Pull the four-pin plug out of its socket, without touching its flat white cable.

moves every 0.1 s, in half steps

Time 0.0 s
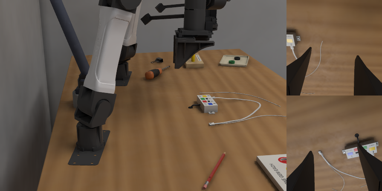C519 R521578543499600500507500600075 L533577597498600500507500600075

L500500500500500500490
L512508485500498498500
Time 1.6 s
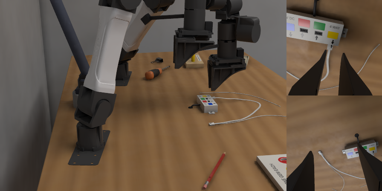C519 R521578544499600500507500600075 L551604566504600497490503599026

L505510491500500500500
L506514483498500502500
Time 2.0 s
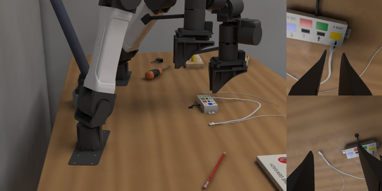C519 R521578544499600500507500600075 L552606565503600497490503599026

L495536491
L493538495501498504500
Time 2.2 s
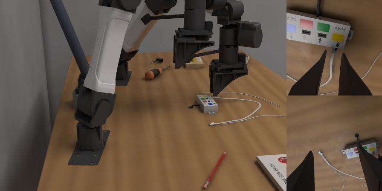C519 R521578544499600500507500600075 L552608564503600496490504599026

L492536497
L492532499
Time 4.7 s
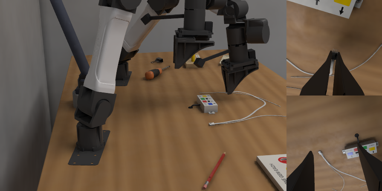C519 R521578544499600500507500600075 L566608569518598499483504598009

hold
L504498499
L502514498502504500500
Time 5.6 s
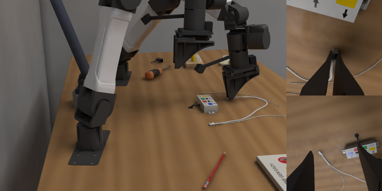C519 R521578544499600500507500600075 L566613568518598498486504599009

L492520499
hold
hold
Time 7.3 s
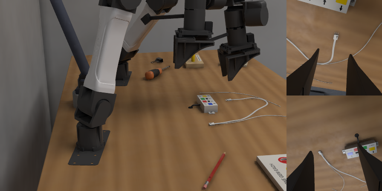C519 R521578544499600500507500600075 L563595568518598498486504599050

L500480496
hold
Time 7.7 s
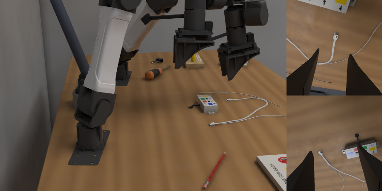C519 R521578544499600500507500600075 L563595568518598498486504599050

hold
hold
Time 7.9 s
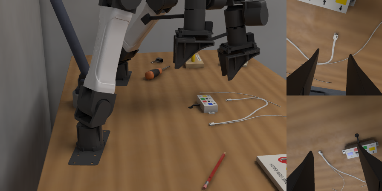C519 R521578544499600500507500600075 L563595568518598498486504599050

hold
hold
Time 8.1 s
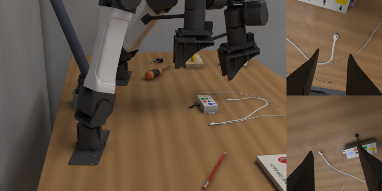C519 R521578544499600500507500600075 L563595568518598498486504599050

done
